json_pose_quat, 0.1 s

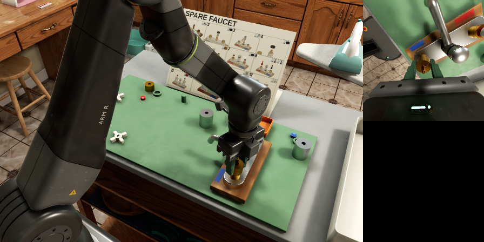R 479 -189 95, 0 0 -100, 93 -36 0, 35. Base. Camera -39 -360 715, 63 41 -66, 55 -84 0
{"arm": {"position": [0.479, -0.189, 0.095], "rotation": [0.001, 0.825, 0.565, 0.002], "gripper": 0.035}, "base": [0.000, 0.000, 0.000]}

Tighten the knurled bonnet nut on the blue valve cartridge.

{"arm": {"position": [0.479, -0.189, 0.094], "rotation": [0.001, 0.932, 0.362, 0.001], "gripper": 0.025}}
